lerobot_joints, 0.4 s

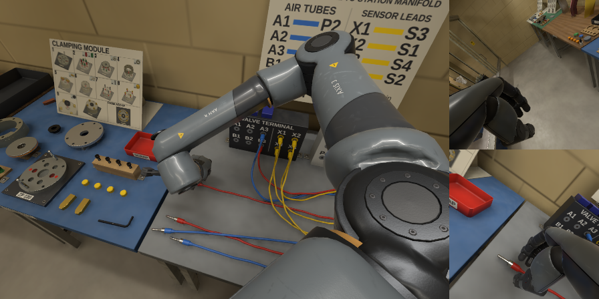R joints 79 61 -97 116 -131 85 -45, 473 -183 52, 7 4 -100, 62 -79 1, 22, tips 17 27 124, 25 66 124, 6 67 125, -13 40 67. L joints 117 146 -66 109 -94 111 -155, 247 524 510, 0 1 -100, -68 -73 -1, 22, tips 16 -28 124, 25 -66 124, 6 -66 124, -13 -40 66. Torso joints 718. Base. Head -35 48. Camera 115 -45 611, 55 -38 -74, -57 -82 0
{"right_j1.pos": 79.2, "right_j2.pos": 61.2, "right_j3.pos": -96.9, "right_j4.pos": 116.2, "right_j5.pos": -131.2, "right_j6.pos": 85.2, "right_j7.pos": -45.1, "right_grip.pos": 23, "right_thumb_x.pos": 17.0, "right_thumb_y.pos": 27.4, "right_thumb_z.pos": 123.6, "right_index_x.pos": 25.3, "right_index_y.pos": 66.3, "right_index_z.pos": 124.2, "right_middle_x.pos": 5.6, "right_middle_y.pos": 66.6, "right_middle_z.pos": 124.6, "right_ring_x.pos": -13.1, "right_ring_y.pos": 40.2, "right_ring_z.pos": 66.6, "left_j1.pos": 117.2, "left_j2.pos": 145.9, "left_j3.pos": -66.0, "left_j4.pos": 109.0, "left_j5.pos": -93.9, "left_j6.pos": 110.7, "left_j7.pos": -154.7, "left_grip.pos": 23, "left_thumb_x.pos": 16.3, "left_thumb_y.pos": -27.7, "left_thumb_z.pos": 123.6, "left_index_x.pos": 25.3, "left_index_y.pos": -66.1, "left_index_z.pos": 124.4, "left_middle_x.pos": 5.6, "left_middle_y.pos": -66.2, "left_middle_z.pos": 124.5, "left_ring_x.pos": -13.1, "left_ring_y.pos": -40.2, "left_ring_z.pos": 66.3, "t1.pos": 717.5, "forward.pos": 0.0, "left.pos": 0.0, "turn_left.pos": 0.0, "pan.pos": -34.9, "tilt.pos": 48.1}

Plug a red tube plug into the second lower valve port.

{"right_j1.pos": 78.8, "right_j2.pos": 61.0, "right_j3.pos": -97.5, "right_j4.pos": 116.2, "right_j5.pos": -132.6, "right_j6.pos": 83.9, "right_j7.pos": -45.9, "right_grip.pos": 24, "right_thumb_x.pos": 16.9, "right_thumb_y.pos": 27.4, "right_thumb_z.pos": 123.4, "right_index_x.pos": 25.6, "right_index_y.pos": 66.6, "right_index_z.pos": 124.3, "right_middle_x.pos": 5.6, "right_middle_y.pos": 67.2, "right_middle_z.pos": 124.1, "right_ring_x.pos": -13.3, "right_ring_y.pos": 40.2, "right_ring_z.pos": 66.7, "left_j1.pos": 117.2, "left_j2.pos": 145.9, "left_j3.pos": -66.0, "left_j4.pos": 109.0, "left_j5.pos": -93.9, "left_j6.pos": 110.7, "left_j7.pos": -154.7, "left_grip.pos": 23, "left_thumb_x.pos": 16.4, "left_thumb_y.pos": -27.5, "left_thumb_z.pos": 123.6, "left_index_x.pos": 24.8, "left_index_y.pos": -66.3, "left_index_z.pos": 124.5, "left_middle_x.pos": 5.6, "left_middle_y.pos": -65.9, "left_middle_z.pos": 124.6, "left_ring_x.pos": -13.1, "left_ring_y.pos": -39.9, "left_ring_z.pos": 65.5, "t1.pos": 717.5, "forward.pos": 0.0, "left.pos": 0.0, "turn_left.pos": 0.0, "pan.pos": -34.9, "tilt.pos": 48.1}
